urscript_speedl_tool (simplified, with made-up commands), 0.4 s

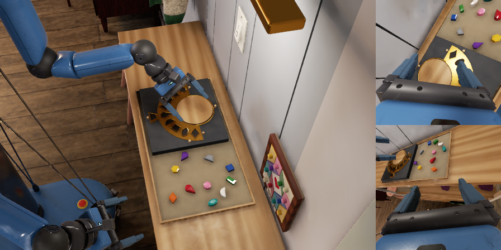R -150 991 448, 64 58 51, 44 28 -85, 94. L 12 994 826, 62 72 -30, -74 42 -53, 94. Base. Camera 1981, 0 80 60, 100 0 0

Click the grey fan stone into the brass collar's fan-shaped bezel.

right: speedl(in_tool([0.000, 0.000, 0.000, 0.00, 0.00, 0.00]), a=5)
right: rq_move(0)
left: speedl(in_tool([0.072, 0.013, 0.054, -0.70, -0.34, 0.80]), a=5)
left: rq_move(158)
set_base([0.001, -0.001, -0.001])
